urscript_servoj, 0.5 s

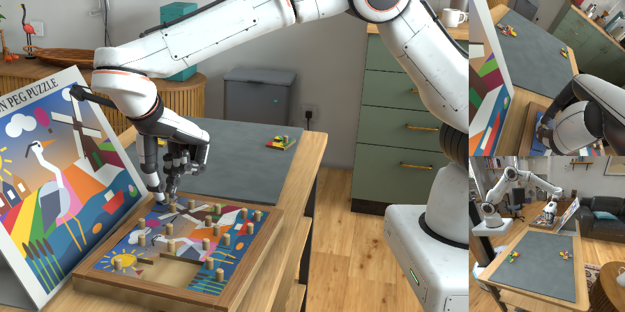R joints -7 36 78 -63 112 100, 630 -45 820, 0 0 -100, -56 -83 0, 0, tips 21 53 176, 23 82 178, 9 62 96, -14 59 85, -30 57 77. Torso joints 364. Base. Camera 555 983 1301, -5 -93 -37, -100 4 3
servoj([-0.1213, 0.6298, 1.3680, -1.1039, 1.9479, 1.7506])
rq_move(255)
set_thumb([0.021, 0.053, 0.176])
set_index([0.023, 0.082, 0.178])
set_middle([0.009, 0.062, 0.096])
set_ring([-0.014, 0.059, 0.085])
set_little([-0.030, 0.057, 0.077])
set_torso([0.364])
set_base([0.000, 0.000, 0.0000])

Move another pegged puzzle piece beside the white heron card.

servoj([-0.1216, 0.6339, 1.3727, -1.0969, 1.9360, 1.7617])
set_thumb([0.022, 0.051, 0.176])
set_index([0.023, 0.083, 0.178])
set_ring([-0.014, 0.059, 0.086])
set_little([-0.030, 0.057, 0.078])
